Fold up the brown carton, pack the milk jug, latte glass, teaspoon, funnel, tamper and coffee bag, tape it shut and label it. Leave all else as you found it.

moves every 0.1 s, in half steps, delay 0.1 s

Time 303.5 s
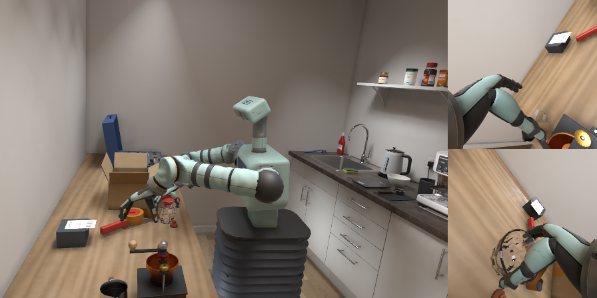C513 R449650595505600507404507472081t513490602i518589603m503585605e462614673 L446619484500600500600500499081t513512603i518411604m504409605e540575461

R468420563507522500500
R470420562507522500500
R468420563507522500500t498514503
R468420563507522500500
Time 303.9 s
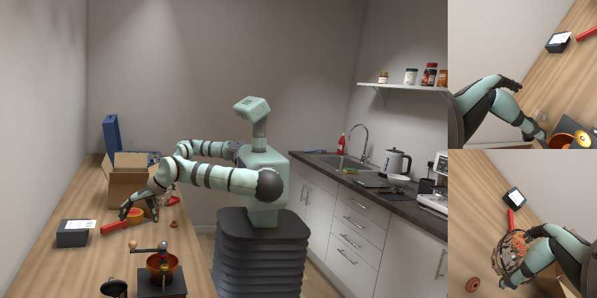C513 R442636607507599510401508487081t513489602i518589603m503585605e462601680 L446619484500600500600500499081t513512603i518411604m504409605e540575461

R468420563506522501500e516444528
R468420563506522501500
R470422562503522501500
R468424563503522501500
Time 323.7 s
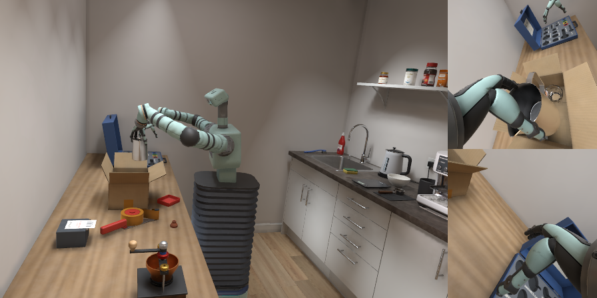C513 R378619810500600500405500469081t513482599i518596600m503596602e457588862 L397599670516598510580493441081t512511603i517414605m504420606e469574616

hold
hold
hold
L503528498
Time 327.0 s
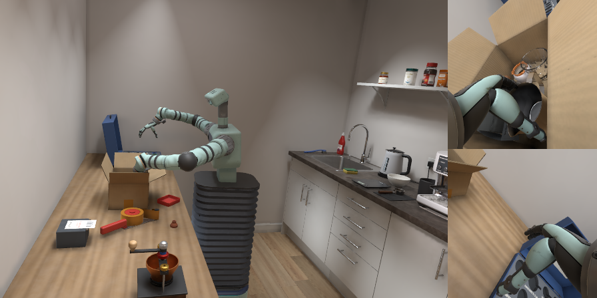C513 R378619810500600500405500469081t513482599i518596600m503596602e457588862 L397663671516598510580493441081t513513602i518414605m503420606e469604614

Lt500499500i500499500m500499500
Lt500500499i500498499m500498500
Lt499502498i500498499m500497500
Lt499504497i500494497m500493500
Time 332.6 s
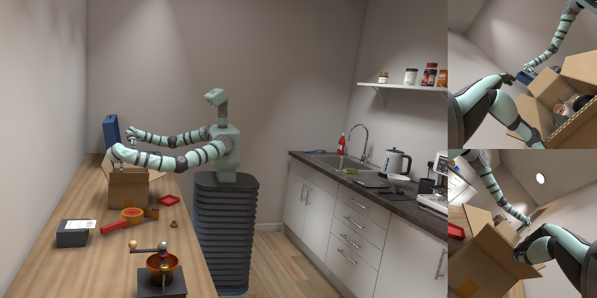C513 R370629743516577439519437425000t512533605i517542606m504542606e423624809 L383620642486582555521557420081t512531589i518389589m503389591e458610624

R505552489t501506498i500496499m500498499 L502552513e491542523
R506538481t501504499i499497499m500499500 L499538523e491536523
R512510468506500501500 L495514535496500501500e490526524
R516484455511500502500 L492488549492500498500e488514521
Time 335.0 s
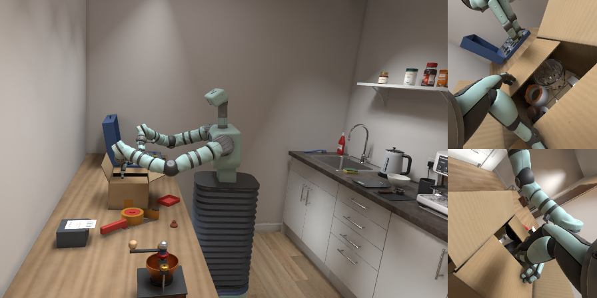C513 R394635707483597481526485404000t510537604i517540605m503540605e421621798 L373652682500600500525500403081t513531589i518390589m503389590e446622646

R593486458508504533500t502499499i501501500m500501500
R593488458508504533500t501500499e495490460
R594490460508504533500i500501500e497490446 Lm501502501
R595494462508506533500e498484436 L503502501
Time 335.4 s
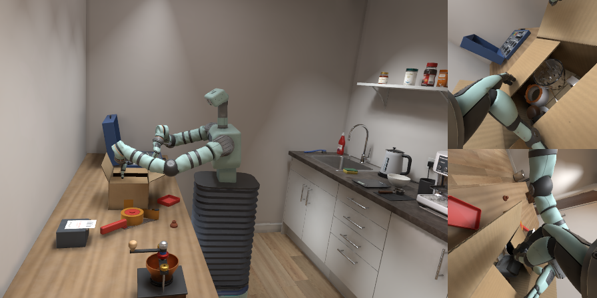C513 R411632699460591487525497403000t511534603i518540605m503541605e420620794 L373652682500600500525500403081t513531589i518390589m503389590e446623646

R593506466508508533500m500499500e502484428
R592520471508508533500e512492422 Lm501502502
R575534475506508530500
R550548481503508522500
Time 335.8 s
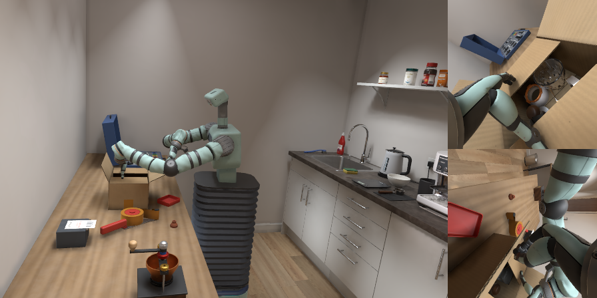C513 R433635691435576496517510402000t511534603i518539605m503541605e422617774 L373652682500600500525500403081t513531589i518390589m503388590e446622646

R517546486502506513500 Lt501500501m501503502
R480530489
R461502496499498496500i501502500
R455468502497494492500
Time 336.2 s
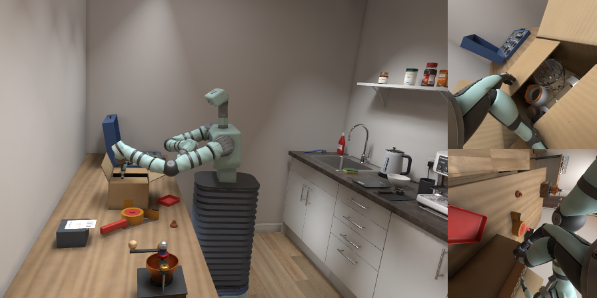C513 R434643687429570499513512402000t511534603i518539605m503541605e424620773 L373652682500600500525500403081t513531590i518390589m503389590e446623646

R453450513496494491500 Lm501503502
R445448526495494489500 Lt501500500
R439452535495494486500
R433462541498496482500 Lm501504502
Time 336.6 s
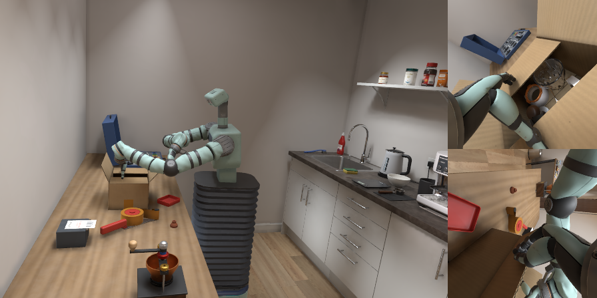C513 R422634690435576494519508402000t511534603i519539605m503541605e419613783 L373652682500600500525500403081t513531589i518390589m503389591e446623646

R428474544500496478500 L503502501t500499499
R424484545500496476500 L503502501
R422498541499496474500
R421512533498496472500
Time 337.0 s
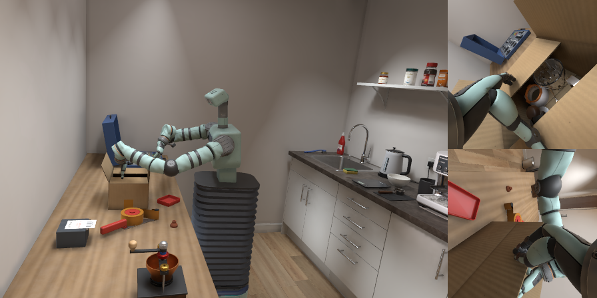C513 R406629699449586492523504403000t511534603i519540605m503541605e417611795 L373652682500600500525500403081t512531588i518390589m503389591e446623646

R425526522499496470500 Lt502499501
R434542509497498468500
R444558500496498469500
R458570495496496469500 Lt502499501
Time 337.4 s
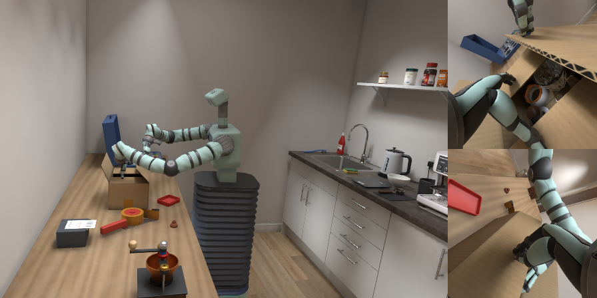C513 R391637702472595489526497404000t511534603i519540605m503541605e419615794 L373652682500600500525500403081t513531588i518390589m503389591e446623646

R473558496499498477500 L503502501
R490528500500500490500t501505498i500499499m501498499
Rt501512495i499494497m501496498 Lt502499502
R503502501t503518492i498490495m501494497
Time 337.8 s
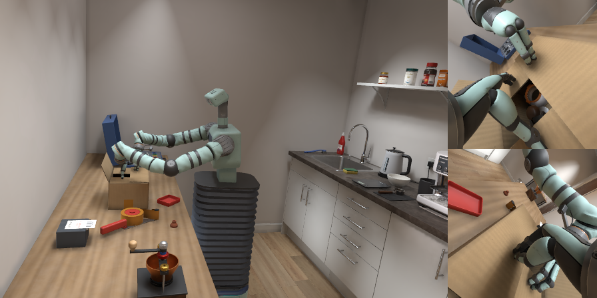C513 R386647701486598487527491404000t511535603i519540605m504541605e420618790 L373653682500600500525500403081t513531588i518390589m504390591e446623646

hold
hold
L503458498t500494505i500505505m500506505
Rt504516494 L503418498500498500500t500490509i500511509m500511509
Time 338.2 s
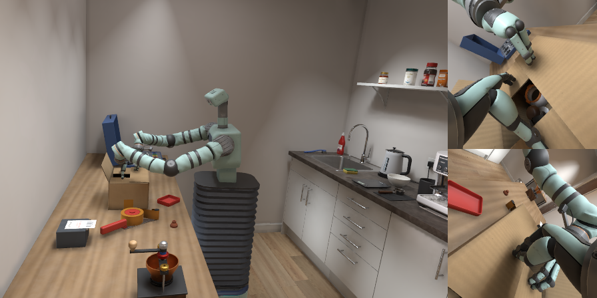C513 R386647701485598487526492404000t511538602i519535603m504541605e420618790 L373652682500600500525500403081t513531589i518391589m504390591e445621645

L499414496500490500500t499489509i500511509m500511509
L495428489500480500500i500512508m500512508
Rt503514494 L494446485500472500500t500495502i500512507m500513506
Rt503512495i497496498m500495497 L494460480500466500500t500496502i500512506m500513504
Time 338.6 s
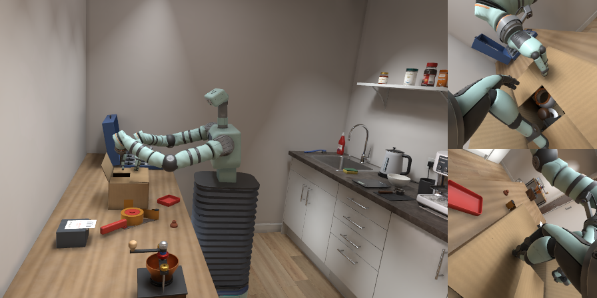C513 R386647701485598487526492404000t511539603i519535603m504541605e420618790 L372635680500600500535500406081t513520599i518404600m504404602e445614641

L491464480500464500500t500495502i500511504m500511502
L491466480501464502500t500494503i500510502m500507501
Rt505515493i499492496m500493496 L491466480501464502500t500493504i500507501m500506501
L491466480500464500500t500490503m500504500
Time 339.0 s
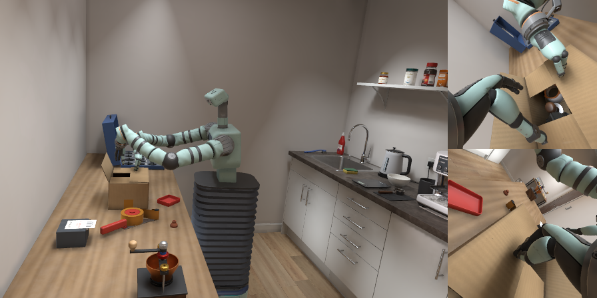C513 R386647701485598487526492404000t509539603i516536603m504542605e420618791 L370628675500600500560500420081t513514602i518418605m504417605e447611637

L491468480500464500500t500489502
Rt504512495i499495498m500494497 L489470481502464499500t500496501i500504500m500502500
L487476485504466499500t500490502i499509501m500505500
Rm501494497 L484484484507466500500t500498500i499500500m499500500
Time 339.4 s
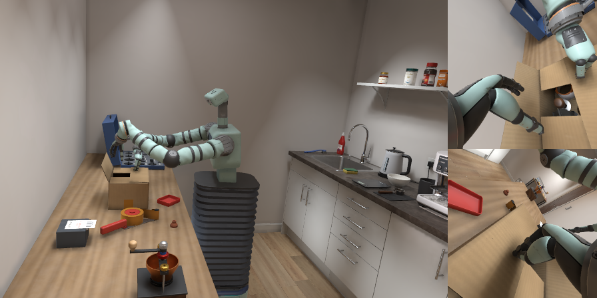C513 R386647701485598487526492404000t510540602i518535603m503542605e420618790 L367621671501600501580500440070t513504605i518422606m504421605e447607635

Rt504510496i498497498m501495497 L481490486512466499500t500496500i500501500m500501500
Rt504509496 L480494489514466500500t500491500i500504500m500502500
Rt504510496m501494497 L480498489514468500500t500501499i500497499m500498500
Rt505514493i499493496m501492496 L478498489513468498500
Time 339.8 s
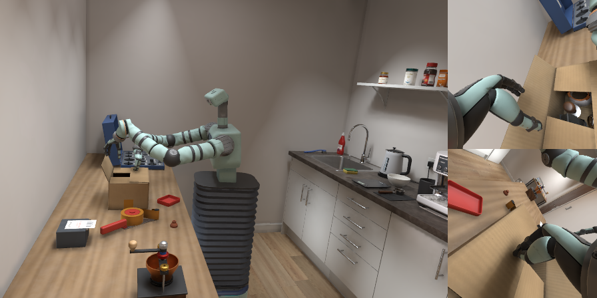C513 R386647701485598487526492404000t510540602i517536603m503543605e420618790 L362620668500599511593504463059t513496605i517426606m504423605e448606634

Rm501492496 L478498489513466498500
L480500489513466501500e496508508
Rt504510496i499496498m502494497 L483508490513468501500
Rt502502499i500501501m502497499 L488518493513470501500
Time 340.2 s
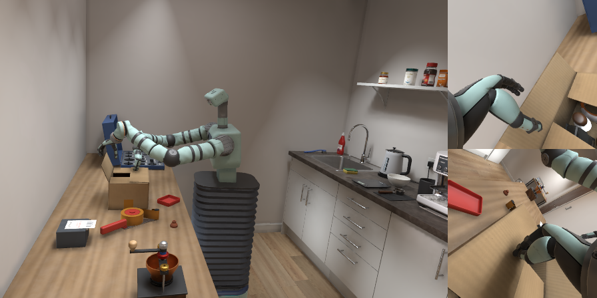C513 R386647701485598487526492404000t510541602i518535602m502542605e420618790 L357621665496598521599506488068t513501605i517421605m503420605e447608635

Rt502497501i501504502m501499500 L501538497507482500500
Rt501497501i501504502 L514550503502494499500
L530536508499500496500
Ri501503501 L547518512500504490500
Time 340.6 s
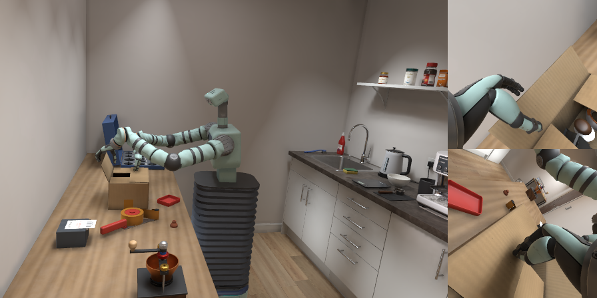C513 R386647701485598487526492404000t510539602i518536604m503543606e420618791 L358629665495597525600505500068t513501604i517421605m503420605e451614633

Rt501498500i502504501 L561498514500504486500
Rt500498500 L567488517499506481500
Rt500498500 L570494517499508474500i501502501
Rm500499500 L567508517500508471500
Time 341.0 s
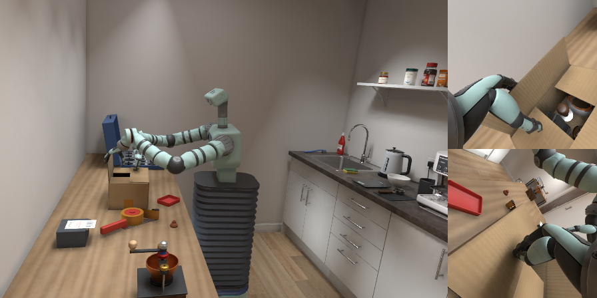C513 R386647701485598487526492404000t510539602i519537603m503543606e420618790 L371630668507597525600494497070t513501604i517417604m503419605e455612627

Ri502504502 L560526517499506481500i501505501
L553540517499502496500i500505501m500502500
Rt499498500 L543550514501496512500i500505501m500503500
L531552510503494525500i500505501m500505501
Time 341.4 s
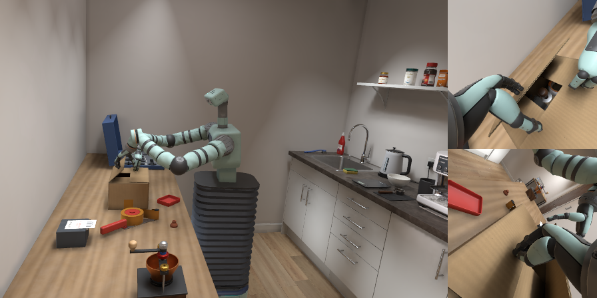C513 R386647701485598487526492404000t510539602i519537603m503543606e420618790 L383636671515596524599486495070t513501604i518419605m503417604e462616622

Rm500499499 L523552509502494528500m501505501
L516550509501494526500i500499500m501506501
R504500502500500500500 L509532506501496516500m501507501
hold
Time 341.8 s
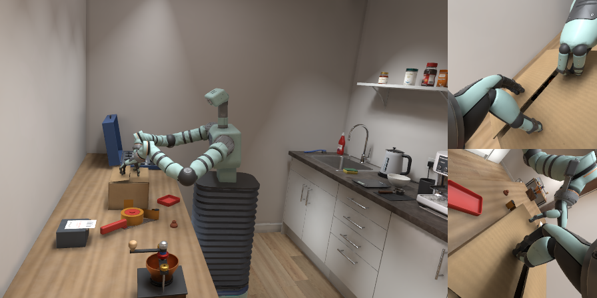C513 R386647701485598487526492404000t510538601i519537603m503543606e420618790 L387646672495597525600505500068t513501604i518423606m503417605e471626620

Lm500507501
hold
Lm499507501
R503490501 L501498502t500496500i500502499e496508505
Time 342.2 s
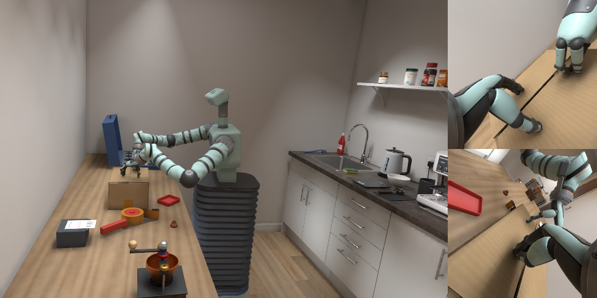C513 R386647701486598487526491404000t510538601i519538604m503543606e420618790 L387646672493597525600507500068t513501604i518421606m504419605e472627620

R503452505 L502460499t500495500i500508500m499510500
R502412511 L502418492t500494500i500504500m500510500
R500402524 L507402478t500494500i500505500m500505500
R496404537 L511404466t500495500i500504500m500504500
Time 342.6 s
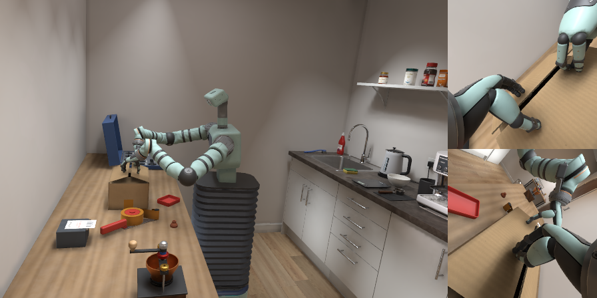C513 R386635703485598487526492404000t510538602i521540605m503543605e417610793 L387635670493597525600507500056t513496604i518427605m504427606e470619617

R493408546 L510416454t500495500
R493418546 L507434447499504498500t500491500i500506500m500504499
R495452528 L501462438493516493500t500490499i500506499m500504499e504476492
L497486432488526489500t500501500i500499500m500501500e496488501
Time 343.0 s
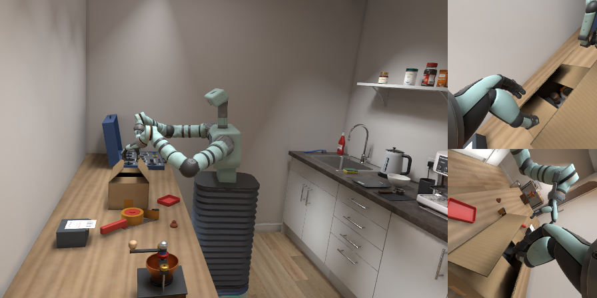C513 R384618711485598487526492404000t510538602i521541605m503543605e416602797 L389620661494597525600506499047t513490604i518431605m504430605e472610613

R501498502i499499500 L494508427488532489500m500499500
L491522426489534491500
L491538431489532495500i500499500m500499500
L494552438492532498500
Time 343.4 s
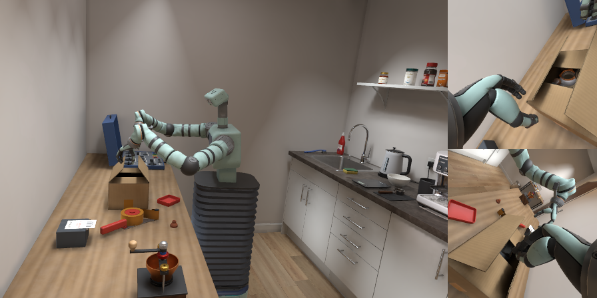C513 R384616712485598487526492404000t510537602i520540605m503543605e416600798 L388622642508598516596497472047t513490604i518430605m504431605e471610614

L497568446491534501500
R502498503 L498578451491534504500
L497584453491534508500
Ri499499499 L497586453491532511500
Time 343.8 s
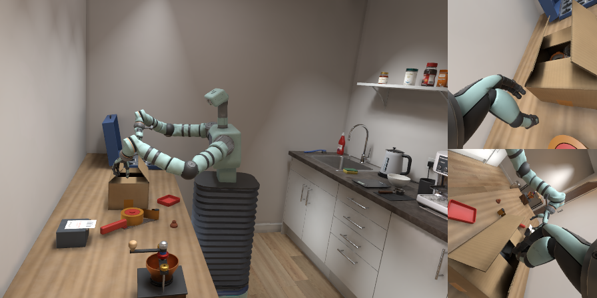C513 R384616712485598487526492404000t510537602i520540605m503543605e416600798 L387639629509599508586496449047t513491604i518431605m504431605e471618616

L499586452490530514500
L501576458490526514500
Ri500499500 L501542477492514510500
L502508496
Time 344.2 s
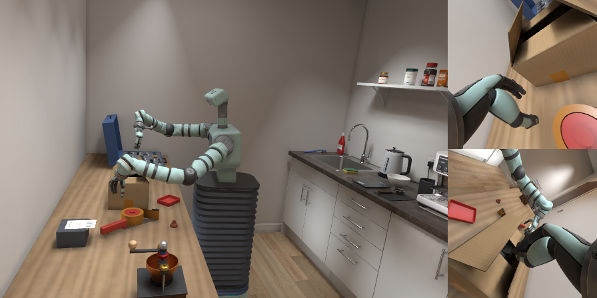C513 R384616712485598487526492404000t510537602i519540604m503543605e416601798 L386657619501600501573500432047t513491604i518431605m504431605e471624619

hold
hold
Ri499498499
hold
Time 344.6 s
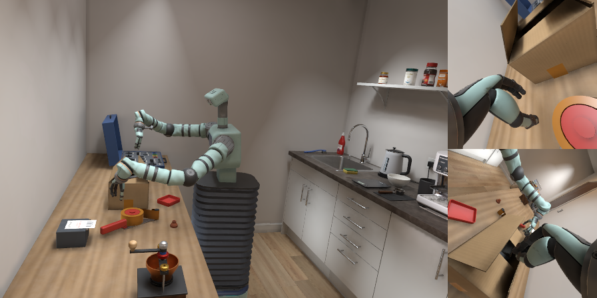C513 R384616712485598487526492404000t510537602i520540605m503543605e416601798 L386658619500600500573500432047t513491604i518431605m504431605e471624619

L501496502
hold
hold
B501501502
B504508512
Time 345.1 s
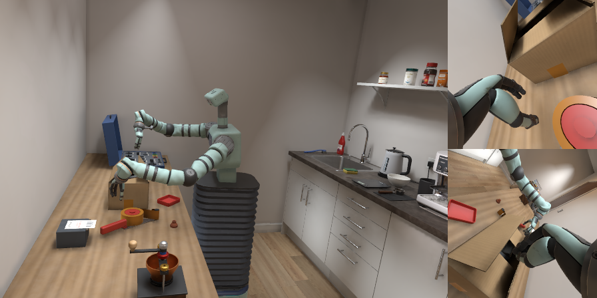C513 R384616712485598487527492404000t510537602i519539604m503542605e416601797 L386657618500600500573500432047t513491604i518431605m504431605e471624619

L500496500 B508518528
B511524539
B511523538
B508516525
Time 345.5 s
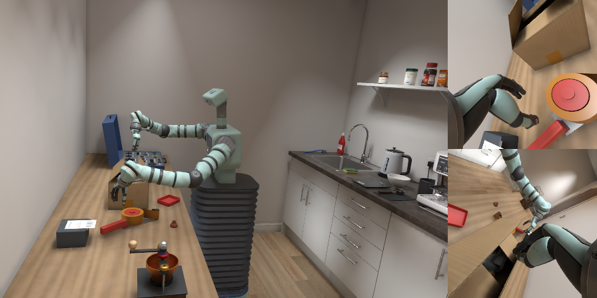C513 R384616688487598486536492407000t510537602i519539604m503542605e408601777 L396658596500600501580500440047t513491604i518431605m504431605e480624606

hold
hold
hold
hold
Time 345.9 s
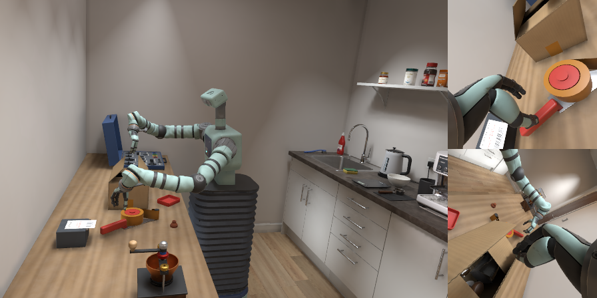C513 R385616687487598485538491408000t510537602i519539604m503542605e406601775 L398656594500600500581500441047t513491604i518431605m504431605e482624603

hold
hold
Rm500499500
L503494505
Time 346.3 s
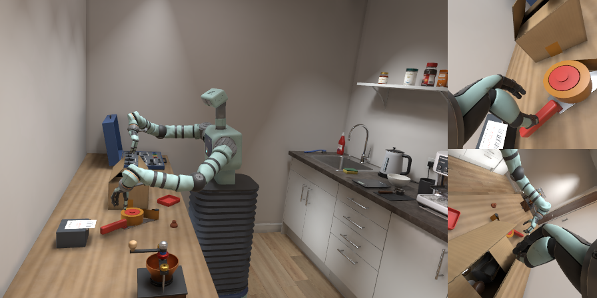C513 R385616684487598486538492408000t510537602i519539604m503542606e406601774 L398658592500600501581500441047t513491604i518431605m504431605e482624604

hold
hold
L500498507
L498500508
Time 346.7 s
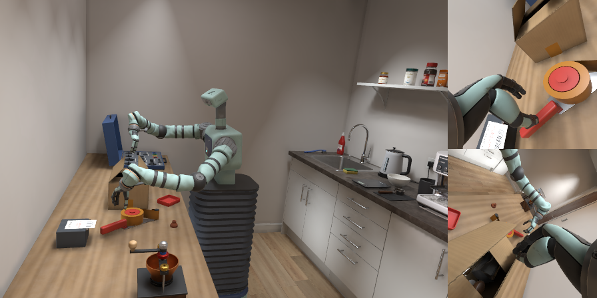C513 R385616686487598486538492408000t510537602i519539604m503542606e406601774 L398657594500600500581500441047t513491604i518431605m504431605e482624604

hold
hold
hold
Rm500499499
